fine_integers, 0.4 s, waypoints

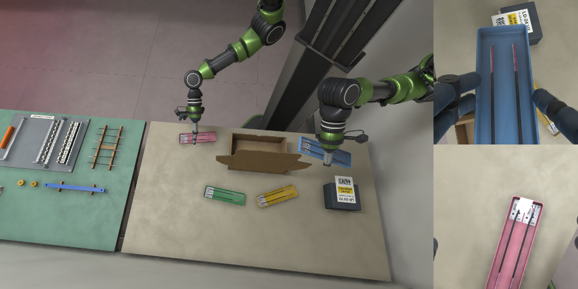R 457 -238 122, 44 -2 -90, -32 -94 -14, 126, tips 0 -75 146, 12 74 147, -12 74 147. L 227 263 342, -20 39 -90, 92 38 -3, 48, tips 0 33 145, 12 -31 147, -12 -33 147. Base. Camera 643 151 995, -24 -26 -94, -71 71 -1
45689,-23797,12204,-29516,5433,-6824,12610,0,-7484,14559,1152,7362,14675,-1152,7361,14675,22662,26275,34224,-15227,-22630,-3116,4823,0,3331,14475,1151,-3077,14664,-1151,-3326,14678,0,0,0

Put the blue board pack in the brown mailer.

45742,-23759,12181,-29516,5434,-6825,12610,0,-7483,14560,1151,7360,14675,-1151,7360,14675,18484,18242,25744,-14346,-22696,-2762,3323,0,1717,14154,1151,-1592,14273,-1152,-1828,14377,5,-1,-3
